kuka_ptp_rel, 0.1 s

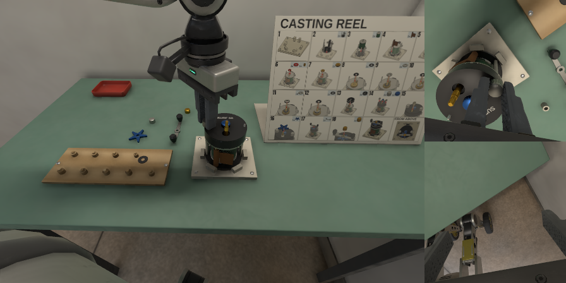R joints 130 64 -103 95 -71 111 -148, 400 -357 1075, 0 0 -100, 0 -100 0, 110. L joints 125 41 -111 114 115 -83 36, 380 148 976, 0 0 -100, 51 86 0, 16. Torso joints 329. Base. Head 22 45. Camera 115 30 1204, 65 26 -71, 37 -93 0

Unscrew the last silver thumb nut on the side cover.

L: PTP_REL {A1 0.95, A2 -0.37, A3 -1.17, A4 -0.03, A5 0.56, A6 0.69, A7 12.20}
L: GRIP(0.0)
